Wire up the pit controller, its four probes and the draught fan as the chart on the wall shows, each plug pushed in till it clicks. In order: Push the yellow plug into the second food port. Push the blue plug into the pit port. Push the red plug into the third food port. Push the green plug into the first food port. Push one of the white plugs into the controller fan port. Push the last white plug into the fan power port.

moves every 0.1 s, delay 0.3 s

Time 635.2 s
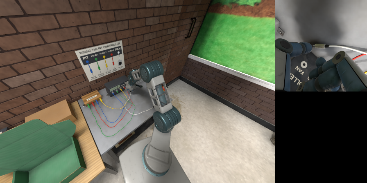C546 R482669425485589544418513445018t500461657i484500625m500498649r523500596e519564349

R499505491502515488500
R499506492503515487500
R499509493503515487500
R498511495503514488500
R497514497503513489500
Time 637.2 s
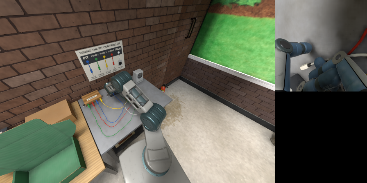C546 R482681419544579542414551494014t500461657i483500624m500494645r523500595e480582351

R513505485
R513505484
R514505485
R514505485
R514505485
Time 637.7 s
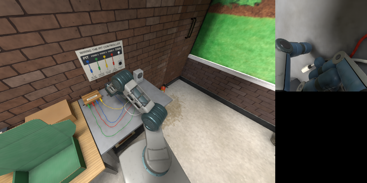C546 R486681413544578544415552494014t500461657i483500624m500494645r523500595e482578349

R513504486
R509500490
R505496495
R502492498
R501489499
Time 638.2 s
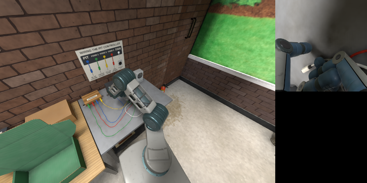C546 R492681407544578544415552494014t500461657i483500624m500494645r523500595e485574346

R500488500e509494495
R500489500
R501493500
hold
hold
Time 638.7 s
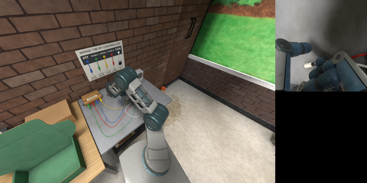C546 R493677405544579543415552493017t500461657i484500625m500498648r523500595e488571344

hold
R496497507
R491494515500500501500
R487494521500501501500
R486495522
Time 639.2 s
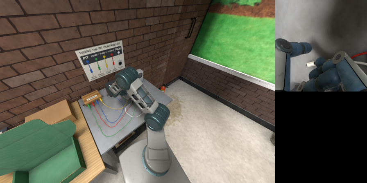C546 R493675405545579543415552493017t500461657i484500625m500498648r523500595e489570343

R488500519
R492505513
R496505507
hold
hold
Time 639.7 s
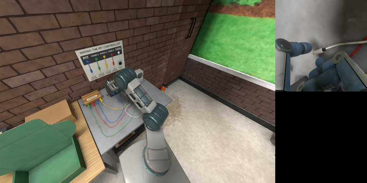C546 R487673414545579542414551494017t500461657i484500625m500498648r523500595e486574347

hold
R503507500500507500500
R505513500500513500500
R505516501500511500500
R504514501500506500500
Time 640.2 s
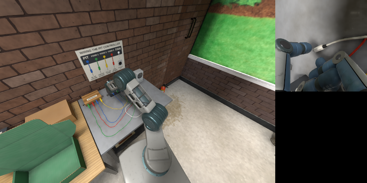C546 R486675416544579542414551494017t500461657i484500625m500498648r523500595e485576348

R502511500500503500500
R501508499
R500504499
R501503499m500504503
Rm500506504
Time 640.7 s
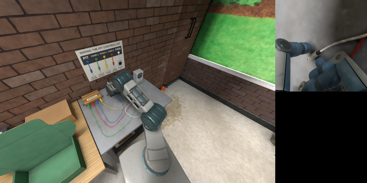C546 R488681416550579535414551507017t500461657i484500625m500497648r523500595e481582352

Rm500508506
Rm500511507
Rt500508503m500503502
Rm500492492
Rt500509502m500491492
Rt500514499
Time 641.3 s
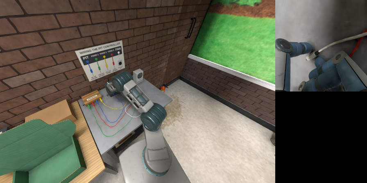C546 R488682416550579535414551508015t500462658i484500625m500496647r523500595e481583353

Rt500515498
Rt500516497
Rt500519494m500492493
Rt500522491
Rt500525488
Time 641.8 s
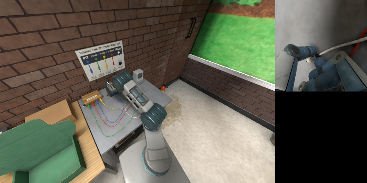C546 R488682416550579535414551508002t500474662i484500624m500495646r523500595e481583353

Rt500525488
Rt500525488
Rt500525487
hold
hold
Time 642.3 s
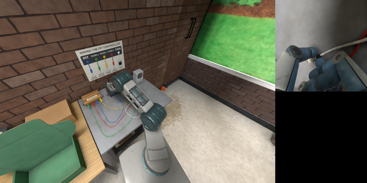C546 R489681416551579535415552508002t500477661i484500625m500497646r523500595e481583353

R499501500
R499497500
R500491500
R500485501499497502500t500513495
R501479501496490506500t500517493
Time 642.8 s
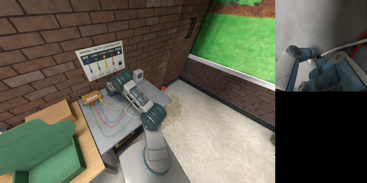C546 R489681416550579535415551507002t500478660i484500625m500499647r523500595e481582353

R502475502492482510500t500520491
R504476502491478513500t500522489
R504479504492476514500t500524487
R503484508493475514500t500524486
R501488511494474514500
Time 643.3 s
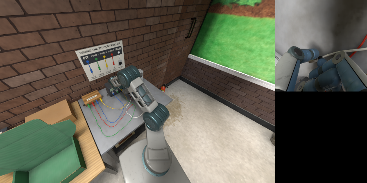C546 R488672417536586537410543488002t500482660i484500625m500502650r523500595e491572350

R498495515495474514500
R494501517497475514500t500496502
R492506518499478513500
R494505513500487509500
hold
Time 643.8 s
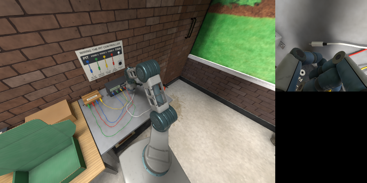C546 R487666422498594535418518445000t500490656i484500625m500502650r523500595e515562348

R499500500500499501500
R500500500
hold
R500500500t500497499m500499499
Rt500491498
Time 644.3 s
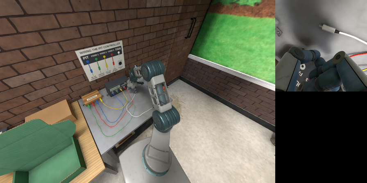C546 R485668426483593533427511433000t500485658i484500625m500496646r523500595e522565352

Rt500491498
Rt500489499
Rt500485501
Rt500487501
hold
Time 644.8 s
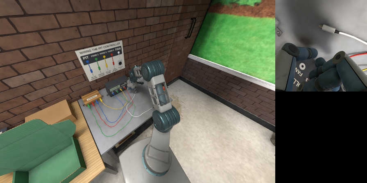C546 R485668426483593533427510433002t500476656i484500625m500496646r523500595e522565352

hold
hold
hold
R506494496
R511489492500502499500
R511493492501508495500
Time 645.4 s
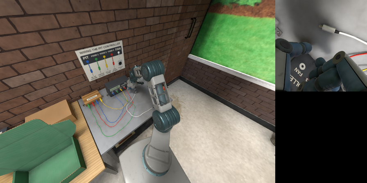C546 R485668426483593533427510433016t500461657i484500625m500496646r523500595e522565352

R506501494501514491500
R501507496501516490500
R501507497502517490500
R501507498503518489500
R499508498504518489500
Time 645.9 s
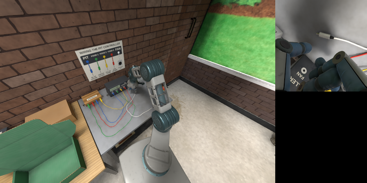C546 R489666423495594535420517443016t500461657i484500625m500496646r523500595e521562348

R499508499505517489500
R500508499506517490500
R499508499506517490500
R498509499507517489500
R498511500507515490500
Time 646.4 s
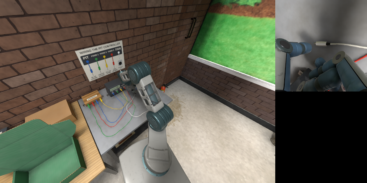C546 R491669422523590538411535471016t500461657i484500625m500496646r523500595e505566350

R498512500507513491500
R500508500505508494500
hold
hold
hold
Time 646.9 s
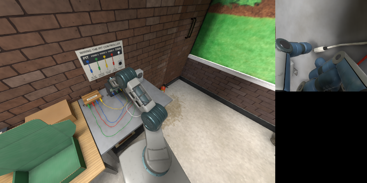C546 R491674422547580538414551500016t500461657i484500625m500496646r523500595e487577353

hold
hold
R501508500
R502515499499500501500
R503516500
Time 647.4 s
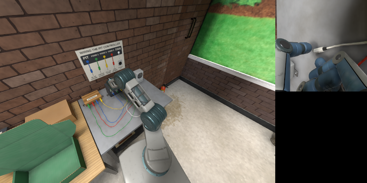C546 R491675422548579539415552501016t500461657i484500625m500496646r523500595e485579353

R503513500
R501510500
R500507499
R500504500
Rm500498498
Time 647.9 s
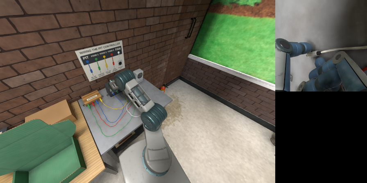C546 R492681422548579538414551501016t500461657i484500625m500496646r523500595e484581355

Rm500497498
R501502500500500499500m500496498
Rm500495498
Rm500495497
Rt500508503m500500501
Rm500490491
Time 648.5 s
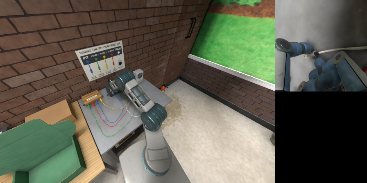C546 R491682422547579538414551501015t500461657i484500625m500495645r523500595e484582355

Rt500509503
Rt500513499
Rt500516497
Rt500517496
Rt500518495
Rt500521492
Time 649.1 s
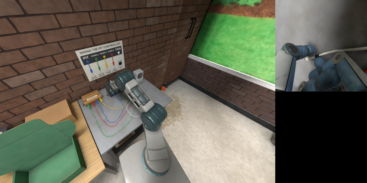C546 R492682422547579538414551501004t500472661i483500624m500494645r523500595e484582355

R499503500t500524489
Rt500525488
Rt500525488
Rt500525488
Rt500525487
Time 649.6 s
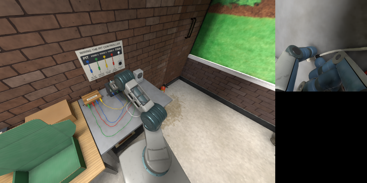C546 R492682422548579538414552502002t500475662i484500625m500496646r523500595e484582355

hold
R498500500
R498497500t500513495
R499492500t500520492
R500486500499499501500t500522491
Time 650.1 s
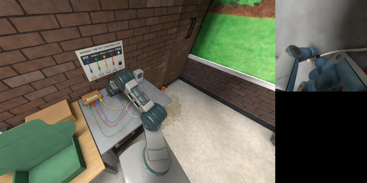C546 R492681422548579538414552502002t500477661i484500625m500497647r523500595e484582355

R501480500496492505500t500524489
R501476500493484510500t500525487
R502476499491480513500t500525487
R501479499491478513500
R498483500492476514500
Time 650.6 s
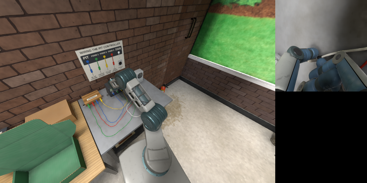C546 R492676422544581538413549496002t500480661i484500625m500501649r523500595e488577353

R495486501494476515500
R492493506495476515500
R489501511496476514500
R488506516498479513500
R488507516499483511500
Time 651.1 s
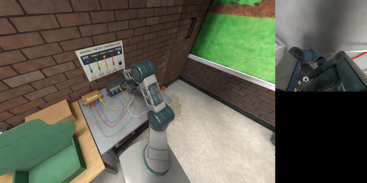C546 R490667422508593537414525456001t500483659i484500625m500503651r523500595e511563348

R490506513500490507500
R492506510
R496503506
R498501502
hold
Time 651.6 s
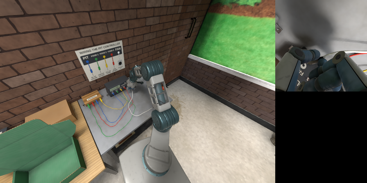C546 R483669428480593531430508429001t500484659i484500625m500503651r523500595e521566354

hold
R500500500
hold
hold
hold
hold
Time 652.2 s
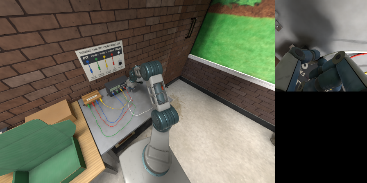C546 R482669429479592532430508429000t500484659i484500625m500503651r523500595e521567356

hold
hold
hold
hold
hold
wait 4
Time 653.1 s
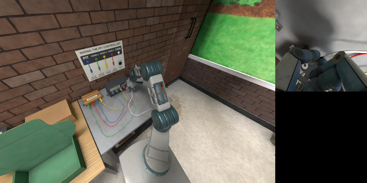C546 R482669429479592532430508429000t500484659i484500625m500503651r523500595e521567356

hold
hold
hold
R500500501499499500500
R499499502498497499500
R497498503498496498500
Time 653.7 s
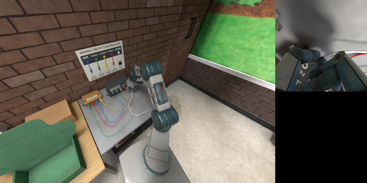C546 R482669429479592532430508429000t500484659i484500625m500504651r523500595e521567356

R497497503498496497500
R497498503498497497500
R498499504
R498500504
R498500503
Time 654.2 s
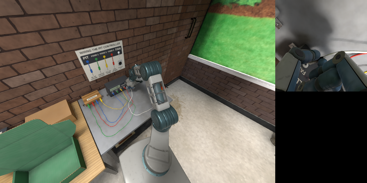C546 R481669430479594528434508425000t500485659i484500625m500504651r523500595e520568357

R497500502
R497500503
R497500504
R497499505
R496499505
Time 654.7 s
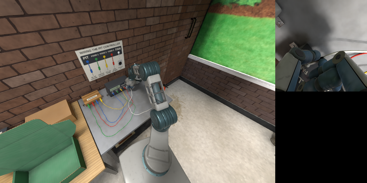C546 R480669432481594526435508425000t500485659i484500625m500505652r523500595e518570358

R500500500
hold
R500500499500500500500
R500500500
hold
